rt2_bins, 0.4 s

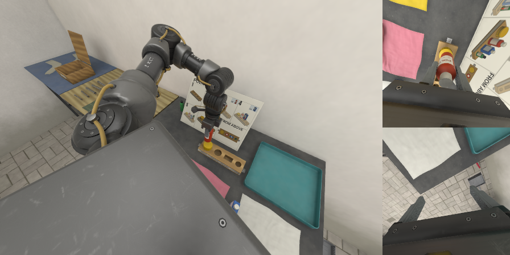R 384 -332 200, 0 0 -100, 100 0 0, 110. L 417 318 182, 0 1 -100, 93 36 0, 41. Base. Camera 97 60 714, 39 49 -78, 79 -62 0

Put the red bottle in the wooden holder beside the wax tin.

0 128 128 128 128 128 128 0 141 88 110 128 128 226 176 128 128 128
